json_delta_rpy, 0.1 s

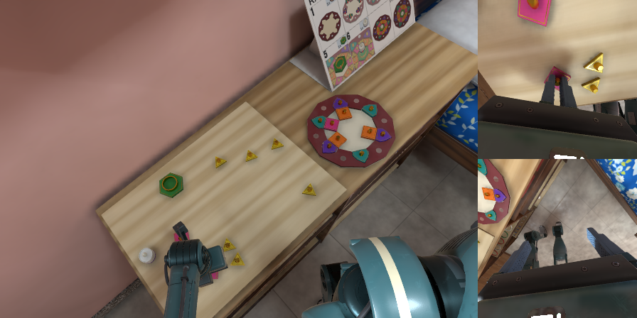R 371 -189 1053, 0 0 -100, 0 -100 0, 110. L 152 517 850, 1 -1 -100, 24 -97 1, 11. Base. Camera 45 357 1668, 44 8 -89, -5 -99 -11

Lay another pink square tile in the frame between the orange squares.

{"left": {"position": {"x": -0.1, "y": 0.0, "z": 3.8}, "grip": 0.07}}
